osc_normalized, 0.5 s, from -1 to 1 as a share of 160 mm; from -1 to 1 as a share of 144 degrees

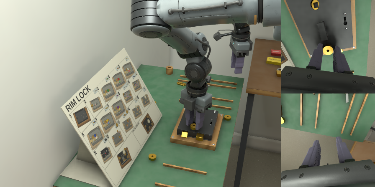R 188 -306 132, 0 0 -100, 38 -93 0, 40. L 287 31 72, 0 0 -100, -92 40 0, 28. Base. Camera 124 1078 826, 27 -81 -52, -95 -31 -2

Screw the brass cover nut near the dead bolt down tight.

[0.000, 0.000, 0.000, 0.000, 0.000, 0.000, 0.15, 0.000, 0.000, 0.024, -0.001, 0.000, 0.350, 0.40, 0.000, 0.000, 0.000]
